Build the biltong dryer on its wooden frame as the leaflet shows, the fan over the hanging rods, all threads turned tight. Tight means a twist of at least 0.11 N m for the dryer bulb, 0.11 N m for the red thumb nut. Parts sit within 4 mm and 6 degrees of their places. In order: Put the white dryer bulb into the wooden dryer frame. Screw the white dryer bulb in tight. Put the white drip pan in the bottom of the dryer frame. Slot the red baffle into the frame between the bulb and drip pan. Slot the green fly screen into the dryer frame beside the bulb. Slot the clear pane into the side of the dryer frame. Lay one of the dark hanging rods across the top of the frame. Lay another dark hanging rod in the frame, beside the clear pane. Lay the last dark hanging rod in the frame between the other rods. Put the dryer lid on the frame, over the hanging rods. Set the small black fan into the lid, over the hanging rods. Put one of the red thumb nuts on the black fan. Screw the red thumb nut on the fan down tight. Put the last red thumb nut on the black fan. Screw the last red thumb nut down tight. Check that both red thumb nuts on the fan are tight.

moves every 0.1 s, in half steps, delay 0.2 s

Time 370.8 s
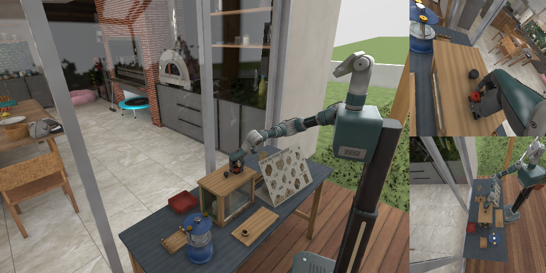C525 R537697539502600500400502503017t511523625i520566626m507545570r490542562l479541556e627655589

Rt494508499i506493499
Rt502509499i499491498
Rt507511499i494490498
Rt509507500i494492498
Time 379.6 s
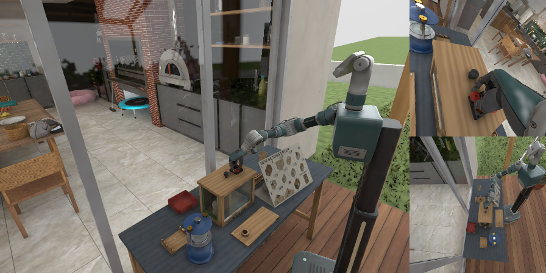C525 R537697539502600500400502503007t506530625i524560626m507545570r490542562l479541556e627655589

Rt509509497i495491497
hold
Rt503499500i498501500
Rt501496500i499504500
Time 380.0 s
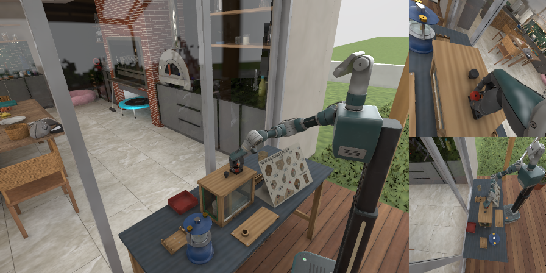C525 R537697539502600500400502503010t515528624i516562626m507545570r490542562l479541556e627655589

Rt500495500i500505500
Rt497497500i504503500
Rt490500500i509500500
Rt486505500i513495500
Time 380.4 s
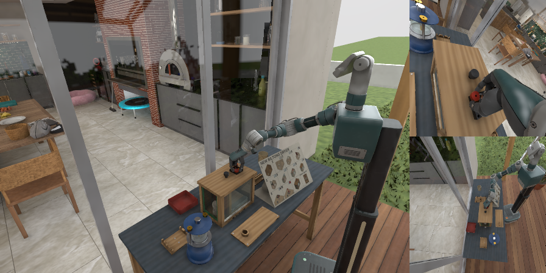C525 R537697539502600500400502503017t515524625i516566626m507545570r490542562l479541556e627655589

Rt487507500i512493500
Rt494508499i506492499
Rt502509499i499491498
Rt507510499i494489497
